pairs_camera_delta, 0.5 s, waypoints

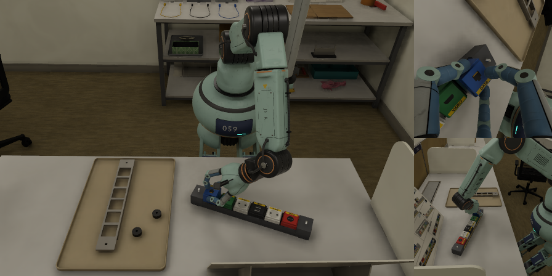R 11 155 1070, -64 37 67, -1 -88 48, 33, tips 0 -30 147, 10 5 141, -26 18 147. Base. Camera 855, 2 -79 -62

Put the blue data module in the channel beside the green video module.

position x=+2 y=+4 z=+7 rotation rx=-4.7 ry=-1.2 rz=+1.4 grip=-15 thumb thumb_x=+0 thumb_y=+13 thumb_z=-5 index index_x=+0 index_y=+0 index_z=-1 middle middle_x=+11 middle_y=-17 middle_z=-6 | base forward=+0 left=+0 turn_left=+0.0
